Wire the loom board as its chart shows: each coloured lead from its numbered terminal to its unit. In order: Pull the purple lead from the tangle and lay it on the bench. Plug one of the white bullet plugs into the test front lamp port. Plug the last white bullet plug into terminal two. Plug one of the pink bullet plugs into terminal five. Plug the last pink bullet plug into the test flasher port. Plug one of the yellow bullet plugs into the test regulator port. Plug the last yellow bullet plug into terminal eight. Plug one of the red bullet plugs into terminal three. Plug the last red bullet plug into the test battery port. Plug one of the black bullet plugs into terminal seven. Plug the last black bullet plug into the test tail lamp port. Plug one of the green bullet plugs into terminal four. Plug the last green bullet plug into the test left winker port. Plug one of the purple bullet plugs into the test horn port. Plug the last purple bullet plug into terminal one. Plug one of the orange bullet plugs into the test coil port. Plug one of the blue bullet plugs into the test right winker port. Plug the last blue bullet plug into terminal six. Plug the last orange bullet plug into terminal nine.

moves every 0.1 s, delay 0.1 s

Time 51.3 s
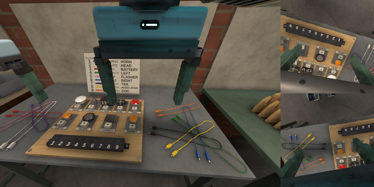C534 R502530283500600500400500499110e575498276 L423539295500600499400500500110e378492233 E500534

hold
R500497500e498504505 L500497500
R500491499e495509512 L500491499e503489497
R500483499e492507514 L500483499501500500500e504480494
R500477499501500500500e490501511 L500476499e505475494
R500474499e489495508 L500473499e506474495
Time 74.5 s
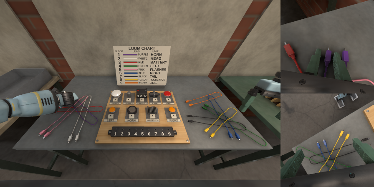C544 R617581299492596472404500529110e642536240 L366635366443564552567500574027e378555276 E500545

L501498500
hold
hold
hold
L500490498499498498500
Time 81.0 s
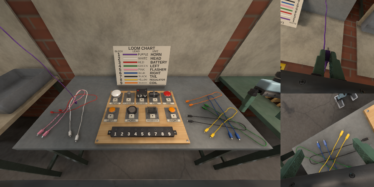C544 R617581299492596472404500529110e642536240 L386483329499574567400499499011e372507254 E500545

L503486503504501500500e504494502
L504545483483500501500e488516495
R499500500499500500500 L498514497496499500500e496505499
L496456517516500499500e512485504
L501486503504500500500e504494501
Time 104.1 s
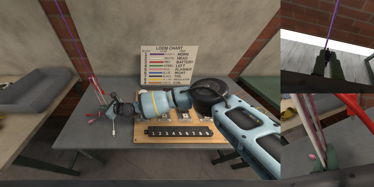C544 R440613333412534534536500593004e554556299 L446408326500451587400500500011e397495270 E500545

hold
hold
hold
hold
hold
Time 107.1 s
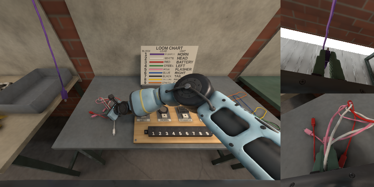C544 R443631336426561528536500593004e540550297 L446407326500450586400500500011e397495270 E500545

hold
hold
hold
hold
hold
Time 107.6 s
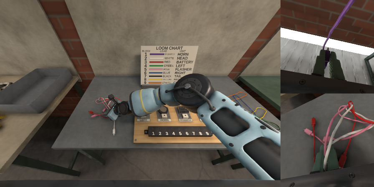C544 R443631336426561528536500593004e540550297 L446407326500450586400500500011e397495270 E500545

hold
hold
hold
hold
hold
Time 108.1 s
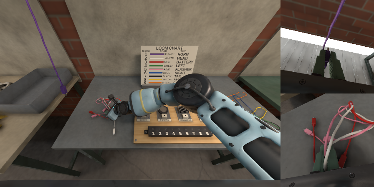C544 R443631336426561528536500593004e540550297 L446407326500450586400500500011e397495270 E500545

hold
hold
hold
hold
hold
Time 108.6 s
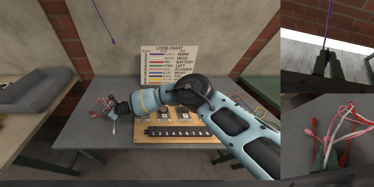C544 R443631336426561528536500593004e540550297 L446407326500450586400500500011e397495270 E500545

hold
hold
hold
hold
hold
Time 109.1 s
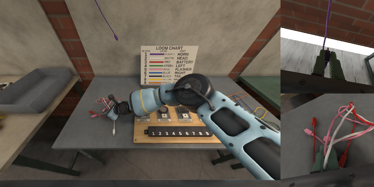C544 R443631336426561528536500593004e540550297 L446407326500450586400500500011e397495270 E500545

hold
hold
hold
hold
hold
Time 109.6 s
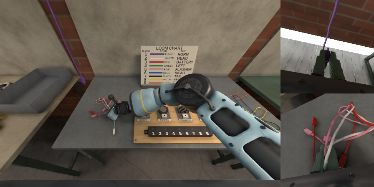C544 R443631336426561528536500593004e540550297 L446407326500450586400500500011e397495270 E500545

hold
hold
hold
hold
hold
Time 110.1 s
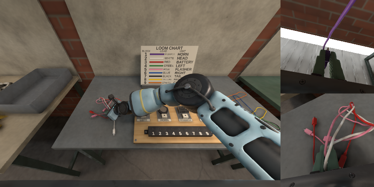C544 R443631336426561528536500593004e540550297 L446407326500450586400500500011e397495270 E500545

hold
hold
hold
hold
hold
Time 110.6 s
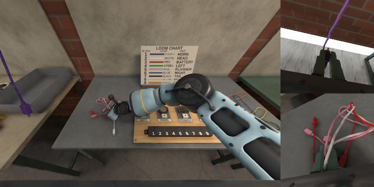C544 R443631336426561528536500593004e540550297 L446407326500450586400500500011e397495270 E500545

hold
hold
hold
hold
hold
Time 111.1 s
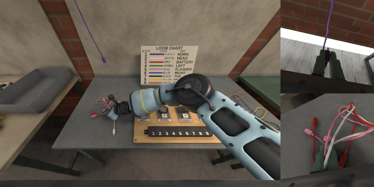C544 R443631336426561528536500593004e540550297 L446407326500450586400500500011e397495270 E500545

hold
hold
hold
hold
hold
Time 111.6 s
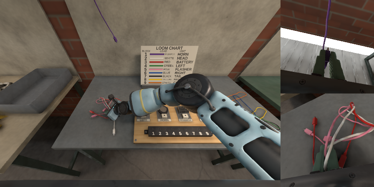C544 R443631336426561528536500593004e540550297 L446407326500450586400500500011e397495270 E500545

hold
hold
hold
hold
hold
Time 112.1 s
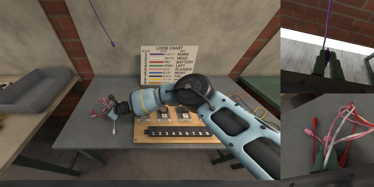C544 R443631336426561528536500593004e540550297 L446407326500450586400500500011e397495270 E500545

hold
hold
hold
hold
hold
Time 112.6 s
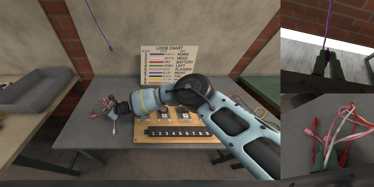C544 R443631336426561528536500593004e540550297 L446407326500450586400500500011e397495270 E500545

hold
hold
R500500500500500500526
hold
hold
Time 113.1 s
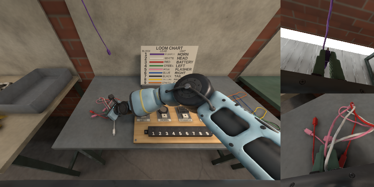C544 R443631336426561528536500593012e540550297 L446407326500450586400500500011e397495270 E500545

hold
R501499500
R506492498
R513484495
R520477493e515467503
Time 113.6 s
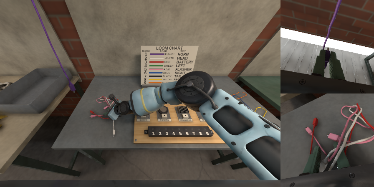C544 R445629335426560529536500593030e541548297 L446407326500450586400500500011e397495270 E500545

R524473491
R526471491
R525472490
R525471490
R526471490500499500500
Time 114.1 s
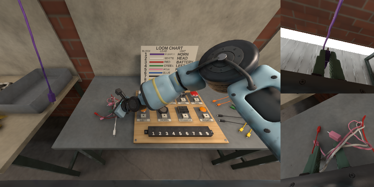C544 R458615330426561529536500593030e551530298 L446407326500450586400500500011e397495270 E500545

R528471491499497499500
R531470491499494498500
R538467490499489496500
R544465489498486495500
R549462489498484494500e569498485
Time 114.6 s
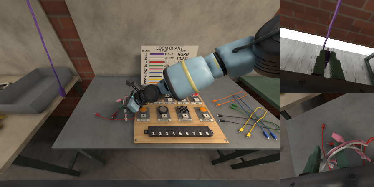C544 R475598325426564520525499597030e570515294 L446407326500450586400500500011e397495270 E500545

R551463489499483494500e569510483
R554465490499483493500e562514481
R555469489499483493500e552512479
R558474489500482492500e543509478
R561480488500480492500e536507478
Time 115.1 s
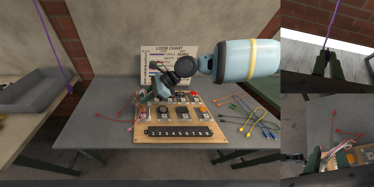C544 R503579319431572497495499600030e603518284 L446408326500450586400500500011e397495270 E500545

R563486488500479492500e531507479
R566492488501479492500e528504478 L500501499
R566500487502479492500e525506479 L500511500498500500500
R567504488502479493500e522506480 L500522501495500500500
R567506488502479493500 L500532501492500500500
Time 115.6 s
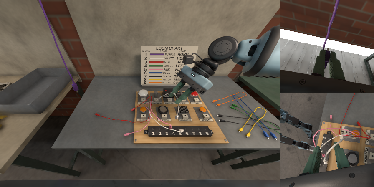C544 R537574312447581477459499591030e620521272 L446411326500451587400500500011e396496270 E500545

R568506489503479492500 L500539500491500500500
R568507489504479492500 L500543500490500499500
R567506489505479493500e517507478 L501543500490500499500e487511498
R568506490505479494500e517506476 L501543500490500500500
R568506490505479494500e516508476 L500543500489500500500
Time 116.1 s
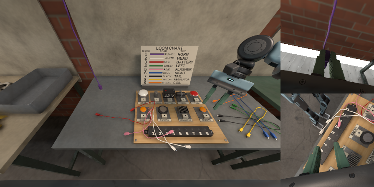C544 R573577306468589468428499569030e631525260 L446432326499466594400500500011e389502270 E500545

R568507490505479494500e516511475 L500543500489500500500
R566506491506479495500e515513475 L501543500490500500500
R560505492506481496500e513512476 L501543500490500500500
R553505493505483496500e510510479 L500542500490500500500
R540503495503487497500 L500535500491500500500
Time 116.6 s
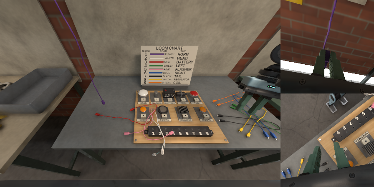C544 R606580301486594470408499539030e639531246 L446456326499484599400500499011e383509270 E500545

R525503496502492498500 L500526500493500500500
R513502499 L500514500
R505501500500499499500
R501500500
hold
